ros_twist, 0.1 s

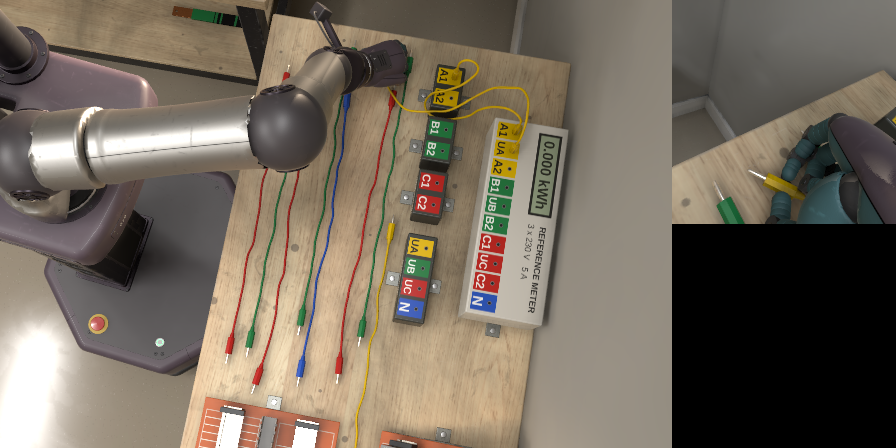R 428 401 -2, -13 17 -98, 80 60 0, 3, tips 18 34 106, 19 60 108, 7 43 74, -10 40 66, -21 39 59. Base. Camera 540 -175 1435, -7 19 -98, 96 28 -2

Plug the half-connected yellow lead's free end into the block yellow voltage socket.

twist: {linear: {x: 0.000, y: 0.000, z: 0.000}, angular: {x: 0.00, y: 0.00, z: 0.00}}
gripper: {position: 0.000}
thumb: {thumb_x: 0.000, thumb_y: 0.000, thumb_z: 0.000}
index: {index_x: 0.002, index_y: -0.011, index_z: 0.000}
middle: {middle_x: 0.000, middle_y: 0.000, middle_z: 0.000}
ring: {ring_x: 0.000, ring_y: 0.000, ring_z: 0.000}
little: {little_x: 0.000, little_y: 0.000, little_z: 0.000}
cmd_vel: {linear: {x: 0.000, y: 0.000}, angular: {z: 0.00}}
